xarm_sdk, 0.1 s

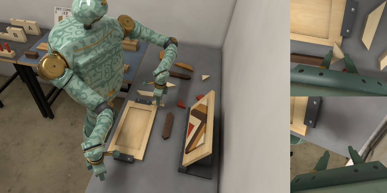R 425 -362 95, -1 -1 -100, 89 -45 -1, 60. L 364 176 75, 0 -1 -100, -36 93 -1, 38. Base. Camera 867 -592 1063, -43 54 -72, 78 62 0
right.set_servo_cartesian([425.4, -362.3, 95.1, -179.5, 0.6, 63.2])
right.set_gripper_position(466)
left.set_servo_cartesian([364.1, 175.9, 75.0, -179.6, -0.2, -158.7])
left.set_gripper_position(292)
base.move(0.0, 0.0, 0.0)

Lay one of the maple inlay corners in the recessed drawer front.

right.set_servo_cartesian([425.6, -362.5, 94.9, -179.5, 0.6, 63.2])
left.set_servo_cartesian([354.0, 138.4, 71.5, -179.2, 0.1, -179.9])
left.set_gripper_position(247)
base.move(0.1, 0.2, 0.0)
